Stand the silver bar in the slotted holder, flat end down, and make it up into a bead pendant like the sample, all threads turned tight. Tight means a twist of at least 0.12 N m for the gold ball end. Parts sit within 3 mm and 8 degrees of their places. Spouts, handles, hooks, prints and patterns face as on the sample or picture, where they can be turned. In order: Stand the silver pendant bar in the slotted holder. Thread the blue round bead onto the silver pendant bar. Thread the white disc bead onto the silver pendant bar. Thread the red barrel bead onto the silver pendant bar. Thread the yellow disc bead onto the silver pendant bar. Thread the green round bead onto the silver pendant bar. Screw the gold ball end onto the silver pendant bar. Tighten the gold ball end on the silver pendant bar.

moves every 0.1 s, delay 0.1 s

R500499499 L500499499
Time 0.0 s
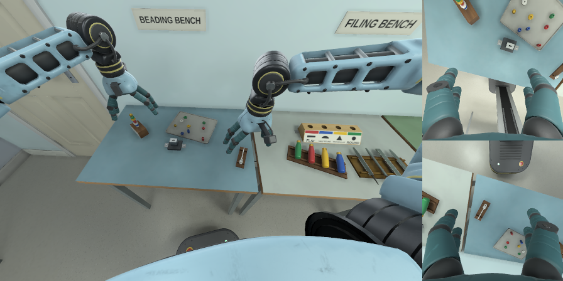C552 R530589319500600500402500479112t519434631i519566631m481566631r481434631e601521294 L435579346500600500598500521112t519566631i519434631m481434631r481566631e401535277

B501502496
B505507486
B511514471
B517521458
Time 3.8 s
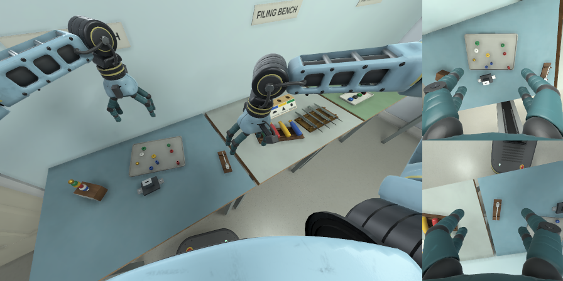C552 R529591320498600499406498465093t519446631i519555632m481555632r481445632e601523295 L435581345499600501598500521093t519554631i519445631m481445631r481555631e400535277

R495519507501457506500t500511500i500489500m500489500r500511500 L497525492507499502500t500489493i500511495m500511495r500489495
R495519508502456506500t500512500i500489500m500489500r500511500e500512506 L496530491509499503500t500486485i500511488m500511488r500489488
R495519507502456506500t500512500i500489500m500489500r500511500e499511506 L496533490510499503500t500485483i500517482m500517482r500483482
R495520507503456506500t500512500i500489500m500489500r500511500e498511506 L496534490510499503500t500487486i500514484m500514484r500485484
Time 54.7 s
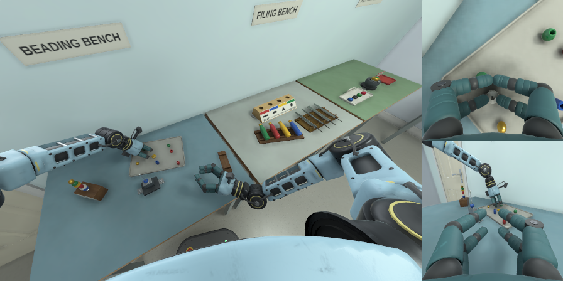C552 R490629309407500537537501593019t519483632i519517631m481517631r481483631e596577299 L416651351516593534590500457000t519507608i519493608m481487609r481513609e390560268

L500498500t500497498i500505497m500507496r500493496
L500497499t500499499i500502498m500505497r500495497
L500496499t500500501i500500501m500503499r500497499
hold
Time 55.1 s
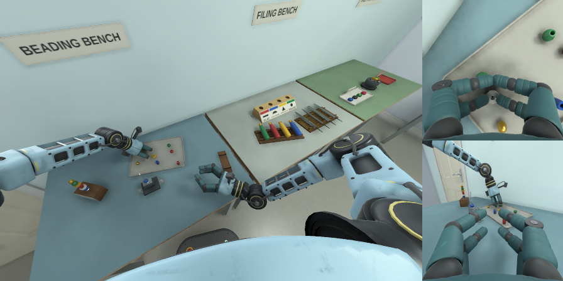C552 R490629309407500537537501593019t519483632i519517631m481517631r481483631e597577299 L416650351516593534590500457000t519506607i519494607m481487609r481513609e390560268

hold
hold
hold
L501491499t500498499i500503498m500505497r500495497
L501481498500499500500t500497497i500505496m500507495r500493495
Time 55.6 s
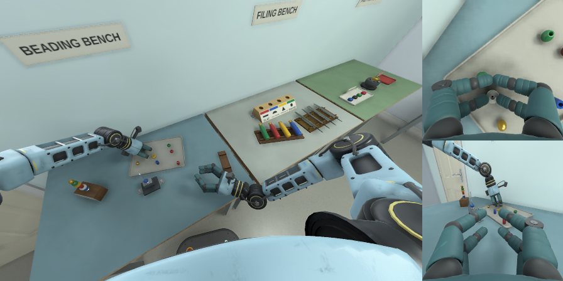C552 R490629309407500537537501593019t519483632i519517631m481517631r481483631e597577299 L416650351516593534590500457000t519507609i519493608m481487610r481513610e390560268

L503467494500498500500t500499499i500503498m500505497r500495497
L506458488500496500500t500501500i500500499m500503498r500497498
L512455475500495500500e483472480
L519458462500494500500e482472473
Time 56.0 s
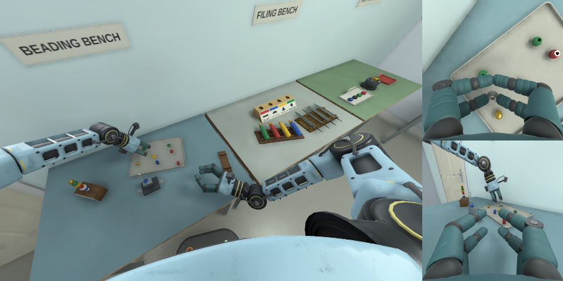C552 R490629309407500537537501593019t519483632i519517631m481517631r481483631e597577299 L417642349515593534591500459000t519507608i519494608m481487609r481513609e387556265

L524462452500494500500t500499500
L527464447499494500500t500498499i500502499m500505497r500495497
L528465446499494500500t500497498i500504497m500507495r500493495
L528465446499494500500t500498499i500503499m500505497r500495497
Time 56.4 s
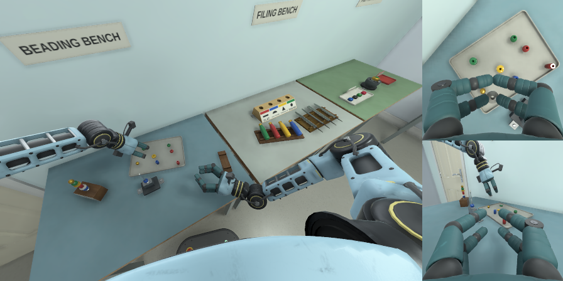C552 R490628309407500537537501593019t519483632i519517631m481517631r481483631e597577299 L423629337513593536594501465000t519507608i519493608m481487609r481513609e381547256

L528466446500495500500t500500501i500500501m500502498r500497498
L527468448500495500500t500500501i500500501
L523479455499496500500
L518491465499496499500t500500499i500500499m500503498
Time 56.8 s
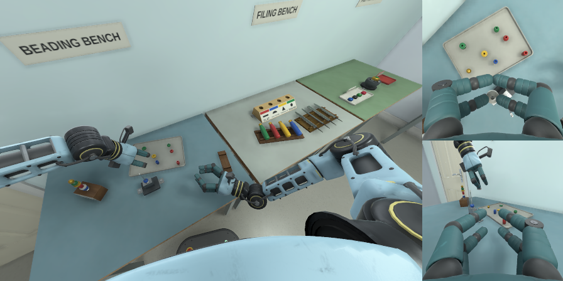C552 R490628309407500537537501593019t519483632i519517631m481517631r481483631e597577299 L431618320510593537596501471000t519507609i519493608m481487609r481513609e377545246

L511500478
L506504488
Lt500498499i500503498m500505497r500495497
Lt500497498i500505497m500507496r500493496
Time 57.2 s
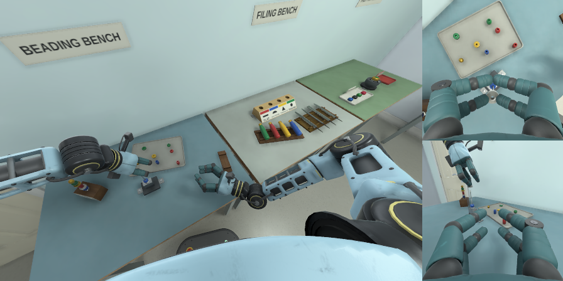C552 R490628309407500537537501593019t519483632i519517631m481517631r481483631e597577299 L436616312510593536597500474000t519507608i519493608m481486609r481513609e376545242

hold
L501500499t500501500i500499500m500503498r500498498
Lt500501500i500499500
hold
Lt500499500i500501499m500504498r500496498
Lt500497498i500504497m500506496r500494496
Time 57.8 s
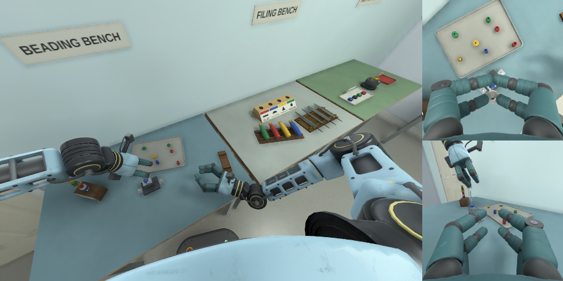C552 R490628309407500537537501593019t519483632i519517631m481517631r481483631e597577299 L436617311510593536597500474000t519507608i519493608m481487609r481513609e376545242

Li500505497m500507496r500493496
Lt500499499i500502499m500505497r500495497
Lt500500501i500500501m500502499r500497499
hold
Lr500497498
L500503500
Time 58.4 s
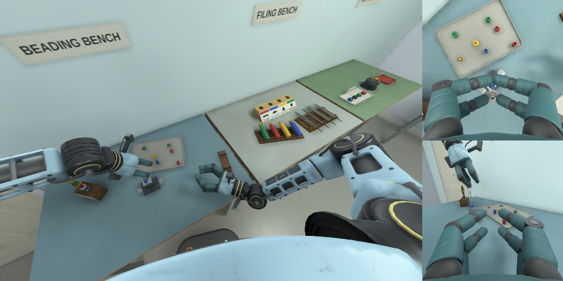C552 R490628309407500537537501593019t519483632i519517631m481517631r481483631e597577299 L436617311510593536597500474000t519507609i519493608m481487609r481513609e376545242

L499507500e501499503
L499514500e502500506
L499520499m500503498
L500529499
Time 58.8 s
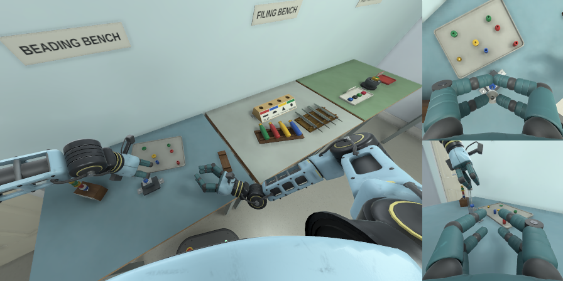C552 R490628309407500537537501593019t519483632i519517631m481517631r481483631e597577299 L436620312510593536597500474000t519507609i519493608m481486609r481513609e376545243

L500535499
L500534499
L500528498i500500499
L501518498t500502500i500498500m500501499r500499499
